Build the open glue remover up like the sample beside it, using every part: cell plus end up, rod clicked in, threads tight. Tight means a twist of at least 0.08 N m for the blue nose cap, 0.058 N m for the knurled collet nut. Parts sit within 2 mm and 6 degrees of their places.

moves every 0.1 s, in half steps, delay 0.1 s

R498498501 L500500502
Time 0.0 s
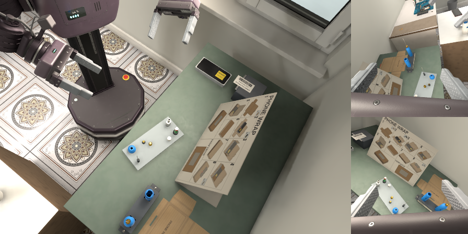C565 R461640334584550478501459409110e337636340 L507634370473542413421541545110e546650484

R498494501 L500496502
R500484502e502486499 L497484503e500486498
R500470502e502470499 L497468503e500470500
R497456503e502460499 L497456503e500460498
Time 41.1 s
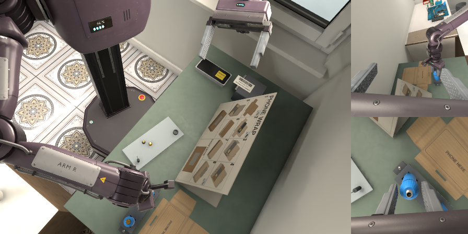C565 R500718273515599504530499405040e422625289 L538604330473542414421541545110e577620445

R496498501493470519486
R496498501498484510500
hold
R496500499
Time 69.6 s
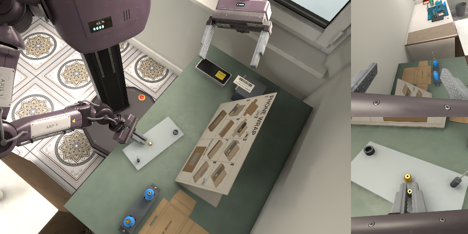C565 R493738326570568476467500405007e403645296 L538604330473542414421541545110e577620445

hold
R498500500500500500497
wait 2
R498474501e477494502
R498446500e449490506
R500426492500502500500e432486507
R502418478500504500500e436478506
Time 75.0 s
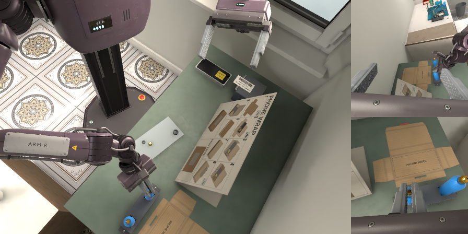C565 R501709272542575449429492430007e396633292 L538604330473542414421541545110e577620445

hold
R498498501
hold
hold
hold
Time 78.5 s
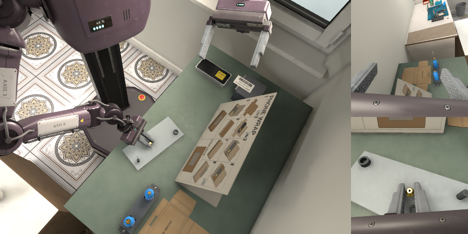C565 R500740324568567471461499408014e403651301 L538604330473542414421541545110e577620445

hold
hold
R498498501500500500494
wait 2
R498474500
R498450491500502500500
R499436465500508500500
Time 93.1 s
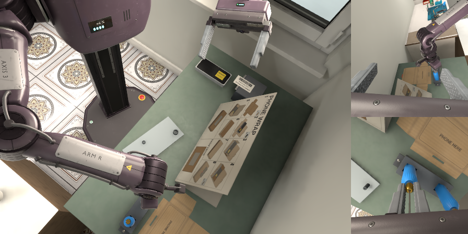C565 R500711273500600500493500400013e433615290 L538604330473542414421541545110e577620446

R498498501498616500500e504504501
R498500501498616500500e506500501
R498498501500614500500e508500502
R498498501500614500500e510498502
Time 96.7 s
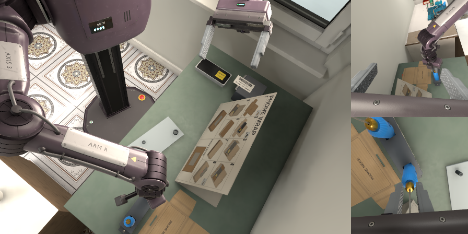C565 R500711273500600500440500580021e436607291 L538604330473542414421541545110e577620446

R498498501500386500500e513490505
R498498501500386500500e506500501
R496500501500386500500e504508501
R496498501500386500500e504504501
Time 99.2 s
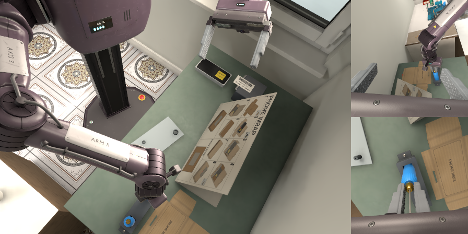C565 R500711273500600500563500422014e438602292 L538604330473542414421541545110e577620446

R496498501500548500500
R496498501500596500500
R498500501500612498500
R498500501500614498500
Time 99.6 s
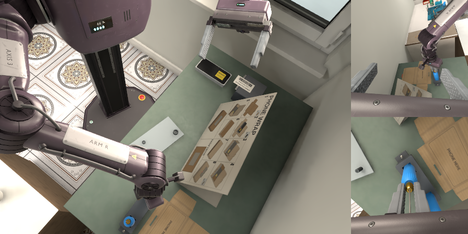C565 R500711273500600500531500405014e437605291 L538604330473542414421541545110e577620446

R498498501500614500500
R498498501500614500500
R498500501500614500500
R496500501500614500500
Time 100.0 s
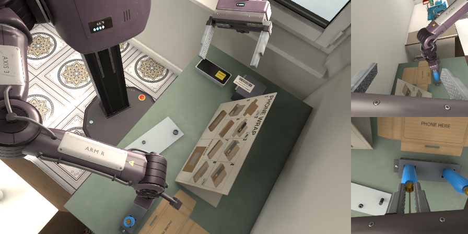C565 R500711273500600500448500415014e434612290 L538604330473542414421541545110e577620446

R496498501500614500500e500516502
R498498501500616500500e503504503
R498498501500616500500e508500502
R498500501500614500500e508500502
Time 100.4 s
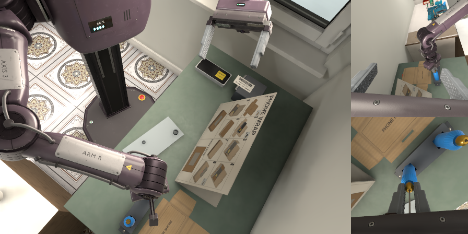C565 R499711273500600500403500474014e432615290 L538604330473542414421541545110e577619446

R498498501500614500500e506502501
R498498501500614500500e506506501
R498498501500614500500e508502502
R498498501500616500500e508500502
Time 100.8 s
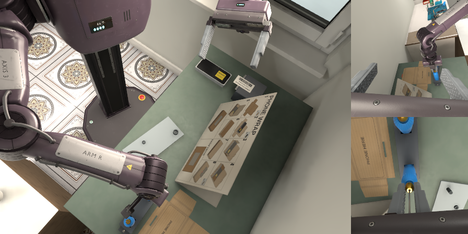C565 R500711273500600500425500566014e433615290 L538604330473542414421541545110e577620446

R498498501498616500500e506502501
R498498501500614500500e506506501
R496498501500614500500e506504501
R496500501500616500500e506506501
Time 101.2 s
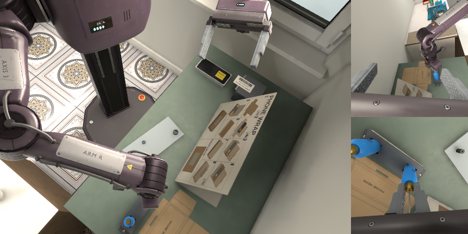C565 R500711273500600500502500600014e433616290 L538604330473542414421541545110e577619446

R496498501500616500500e506502501
R498498501500614500500e503506503
R498498501498614500500
R498500501500608500515
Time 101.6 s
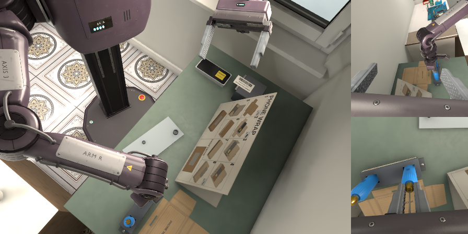C565 R500711273500600500578500563014e433616290 L538604330473542414421541545110e577619446

R496500501500566498507
R496500501500522498500
hold
R498498501500500500500
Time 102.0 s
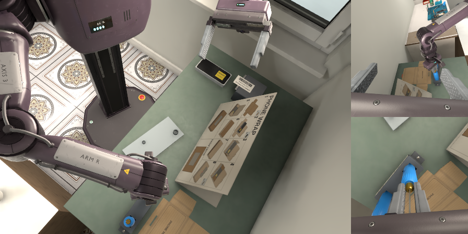C565 R500711273500600500599500516014e431620290 L538604330473542414421541545110e577619446

hold
R498498501500492500500
R498498501500452500500e512484501
R498498500500408500500 Le502506492
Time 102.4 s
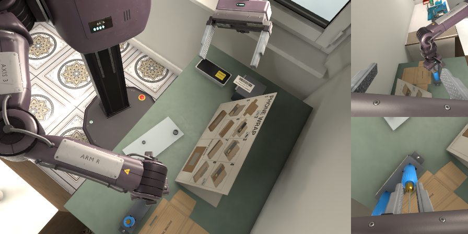C565 R500711273500600500598500518021e431620290 L538604330473542414421541545110e577619446

R498498500500388500500
R498498501500386500500
R496498501500386500500e512474503
R496498501500384498500
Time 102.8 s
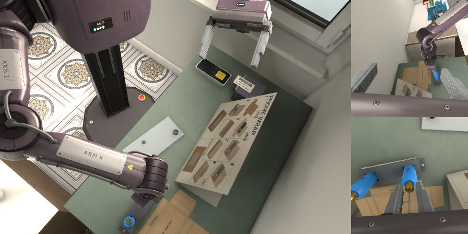C565 R500711273499600500566500575021e433615290 L538604330473542413421541545110e577620446

R498498501500384498500
R498500501500386500500e520472503
R498498501500386500500
R498496501500386500500
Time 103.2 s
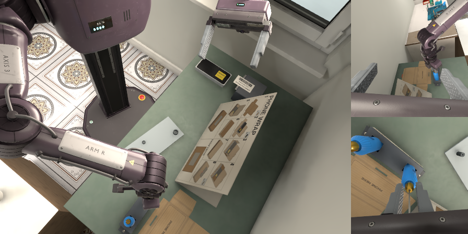C565 R499712273500600500475500597021e435609290 L538604330473542414421541545110e577620446

R496498501500386500500
R496498501499386498500e509484504
R498498501500386498500e504498501
R496500501500386500500e504504501
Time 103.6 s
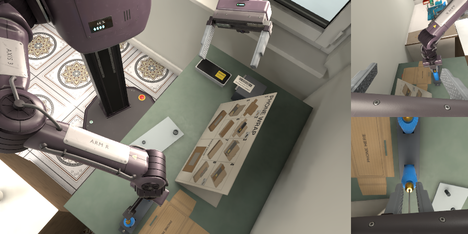C565 R500711273500600500410500543021e437603291 L538604330473542414421541545110e577619446

R496500501500384500500e504504501
R498498500500384500500e506500501
R498498500500386500500e506502501
R498498501500386500500e504502501
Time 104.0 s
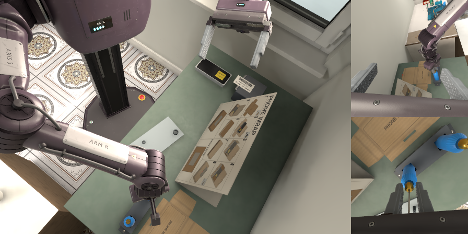C565 R499711273500600500409500458021e437603291 L538604330473542414421541545110e577620446

R498498501500386500500e504500501
R498498501500386498500e504500501
R498500501500386498500e504504501
R496500501500386500500e504510501
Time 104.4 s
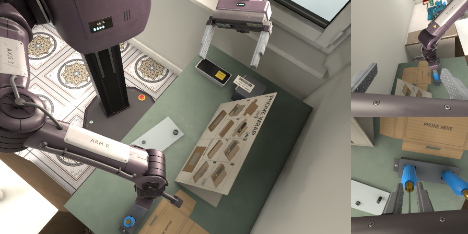C565 R500711273500600500474500404021e438603292 L538604330473542414421541545110e577619446

R496498501500384500500e504506501
R498498501500392500487e504502501
R498498501500434500500
R498498501500478500500
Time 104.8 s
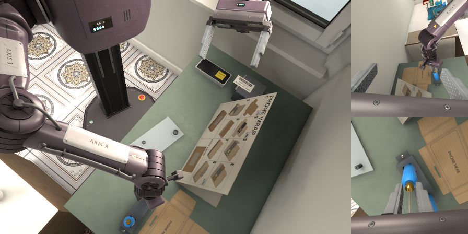C565 R500711273500600500555500417021e437603291 L538604330473542414421541545110e577620446

hold
hold
hold
hold
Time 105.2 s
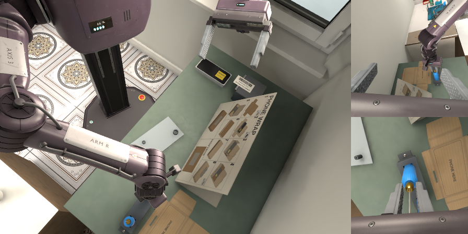C565 R500711273500600500563500422017e438603292 L538604330473542414421541545110e577620446

hold
R496500501500508500500
R496500501500548500500
R496500501500590500500
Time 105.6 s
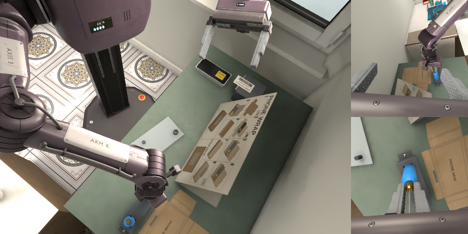C565 R500711273500600500561500421014e438603292 L538604330473542414421541545110e577620446

R498500501500610500500
R498500501500614500500
R496500501500616500500
R496500501498614500500
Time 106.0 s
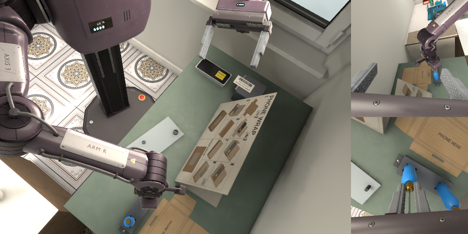C565 R500711273500600500500500400014e435609290 L538604330473542414421541545110e577620446

R498500501498614500500
R498500501500616500500
R498500501500614500500e503514503
R498500501500614500500e505502503
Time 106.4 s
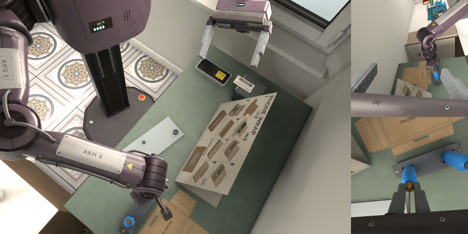C565 R500711273500600500417500445014e433615290 L538604330473542414421541545110e577620446

R498500501500614500500e508502502
R498500501500614500500e508500502
R498500501500614500500e503500503
R498500501500614500500e503502503
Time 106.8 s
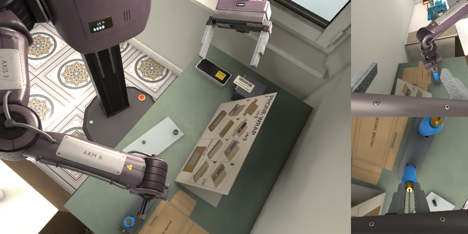C565 R500711273500600500404500528013e433615290 L538604330473542414421541545110e577620446

R496500501500614500500e506502501
R496500501500616500500e506502501
R498500501500616500500e508498502
R498500501500614500500e508500502
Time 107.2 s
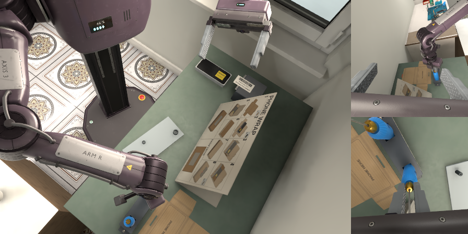C565 R500711273500600500460500592013e433615290 L538604330473542414421541545110e577619446

R498500501500614500500e503502503
R496500501500614500500e506502501
R496500501500616500500e506504501 Le501506494
R498500501500616500500e503502503
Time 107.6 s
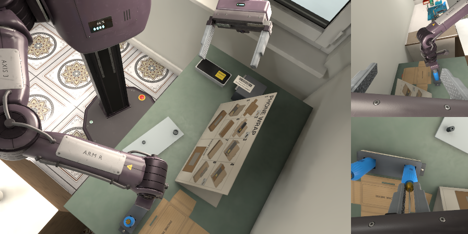C565 R500711273500600500534500594013e433615290 L538604330473542414421541545110e577619446

R498500501500614500500
R498500501500606500514
R496500501500566500508
R496500501500524500500
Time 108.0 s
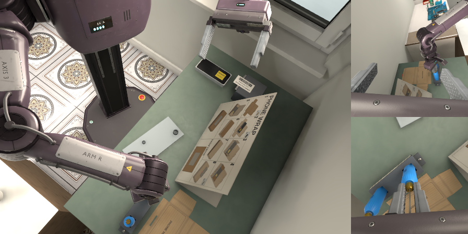C565 R500711273500600500597500526013e432618290 L538604330473542414421541545110e577620446

hold
hold
hold
hold
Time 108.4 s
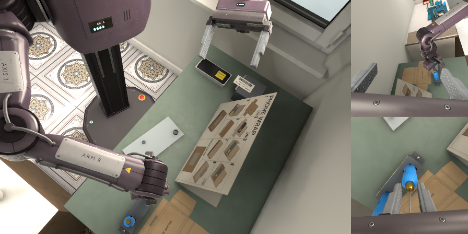C565 R499711273499600500599501515026e432619290 L538604330473542414421541545110e577620446

hold
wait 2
R498498501500450498500e506484500
R498498501500402498500
R498496500498386500500
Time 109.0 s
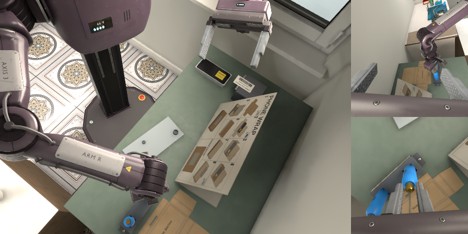C565 R499712273500600500591500540021e432617290 L538604330473542414421541545110e577620446

R498496500500386500500
R498498501500386500500e516472504
R498498501500386500500
R496498501500386500500
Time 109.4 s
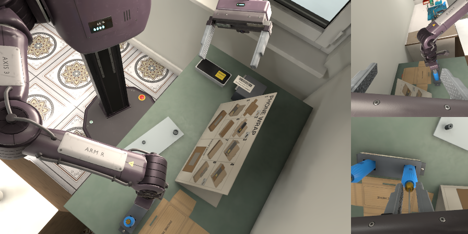C565 R500711273500600500539500592021e434611290 L538604330473542414421541545110e577620446

R498498501500386500500e519470507
R498498501500384500500
R498498500500384500500
R498498501500386498500e509494504
